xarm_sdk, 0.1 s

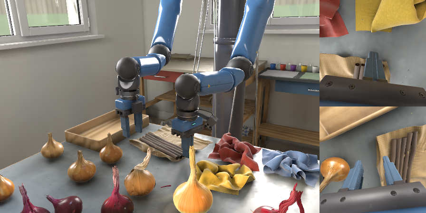R 604 -43 68, 0 1 -100, -99 15 0, 45. L 570 162 26, 0 0 -100, 98 -20 0, 0. Base. Camera 1262 589 452, -75 -58 -31, -60 80 -3
right.set_servo_cartesian([603.7, -43.2, 68.4, 179.9, 0.3, -98.5])
right.set_gripper_position(408)
left.set_servo_cartesian([570.1, 162.1, 26.5, -179.9, 0.3, 78.2])
left.set_gripper_position(0)
base.move(0.0, 0.0, 0.0)

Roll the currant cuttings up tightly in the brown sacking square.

right.set_servo_cartesian([603.8, -43.3, 68.3, 179.9, 0.3, -98.5])
left.set_servo_cartesian([574.2, 158.2, 42.0, -179.9, 0.3, 78.2])
left.set_gripper_position(136)
base.move(-0.1, 0.0, 0.0)
